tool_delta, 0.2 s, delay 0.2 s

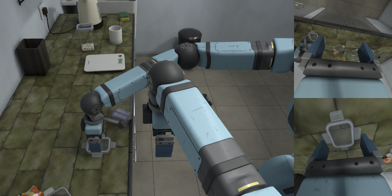R -182 750 662, 0 100 0, 3 0 -100, 89. L 41 489 442, 0 100 0, 3 0 -100, 94. Camera 1600, 0 64 77, 100 -1 0

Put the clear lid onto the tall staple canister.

R501495523500500500500 L500500500
